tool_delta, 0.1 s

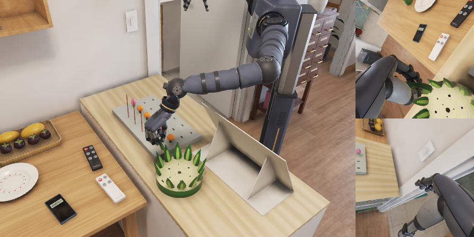R 109 504 1663, 0 100 0, -100 0 6, 96, tips 15 -12 123, 21 106 124, 4 106 125, -13 107 122, -28 104 102. L -60 752 862, 18 98 -10, 94 -14 31, 6, tips 16 -35 124, 24 -56 126, 7 -57 126, -10 -41 61, -21 -39 56. Base. Camera 959, 1 60 80, 100 -2 0

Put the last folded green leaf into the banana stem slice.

R500500500 L457485518496503480494t500494499i499502500m500503499r500500500l500500500 B500500500
